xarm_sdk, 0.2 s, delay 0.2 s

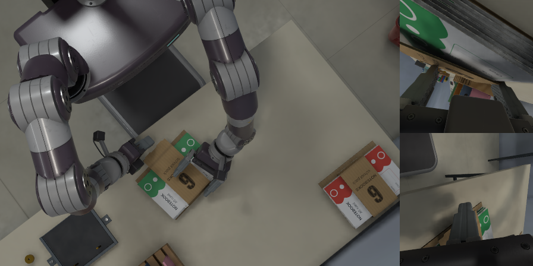R 275 -145 56, -3 70 -71, -3 71 70, 0. L 441 -122 43, 7 -80 -60, 93 26 -24, 94. Base. Camera 458 -114 1362, -8 7 -99, 66 75 0
right.set_servo_cartesian([274.9, -145.0, 56.2, 135.6, -0.3, -177.5])
right.set_gripper_position(0)
left.set_servo_cartesian([441.0, -122.2, 42.7, -158.0, 49.6, 122.8])
left.set_gripper_position(849)
base.move(0.0, 0.0, 0.0)

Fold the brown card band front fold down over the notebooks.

right.set_servo_cartesian([288.8, -142.6, 59.4, 135.4, -0.3, -177.4])
right.set_gripper_position(2)
left.set_servo_cartesian([441.3, -122.2, 42.5, -158.1, 49.6, 122.7])
base.move(-0.1, 0.1, 0.0)
